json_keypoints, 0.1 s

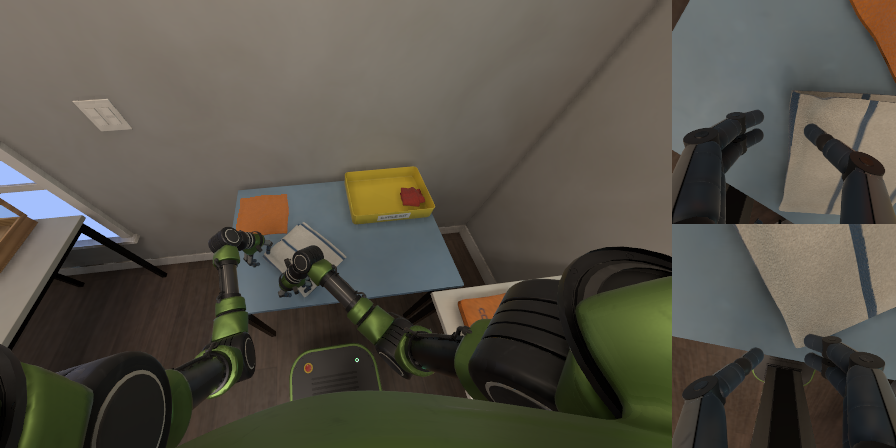R 386 102 842, 0 0 -100, 30 -95 0, 44, tips 0 -31 145, 12 30 147, -12 30 147. L 550 241 844, 0 0 -100, 64 -76 0, 44, tips 0 31 146, 12 -30 147, -12 -30 147. Base. Head -8 56. Camera 104 -8 1698, 55 -8 -83, -14 -99 0
{"right": {"points": [385.9, 101.9, 962.1, 376.7, 132.5, 842.1, 396.1, 71.4, 842.1], "thumb": [0.0, -31.3, 145.5], "index": [11.5, 30.0, 146.6], "middle": [-11.5, 29.9, 146.5]}, "left": {"points": [549.9, 241.2, 964.5, 570.3, 216.9, 844.4, 529.1, 265.9, 844.6], "thumb": [0.0, 31.0, 145.6], "index": [11.5, -30.2, 146.9], "middle": [-11.5, -29.9, 146.8]}, "base": [0.0, 0.0, 0.000], "head": [-0.138, 0.978]}

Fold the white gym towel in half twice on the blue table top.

{"right": {"points": [386.7, 101.7, 988.5, 377.2, 132.2, 868.5, 396.8, 70.8, 868.6], "thumb": [0.0, -31.1, 145.5], "index": [11.5, 30.2, 146.5], "middle": [-11.5, 30.7, 146.4]}, "left": {"points": [549.9, 240.9, 990.7, 570.1, 216.4, 870.6, 528.5, 265.8, 870.9], "thumb": [0.0, 31.8, 146.0], "index": [11.5, -30.9, 146.8], "middle": [-11.5, -30.1, 146.8]}, "base": [0.1, 0.0, 0.000]}
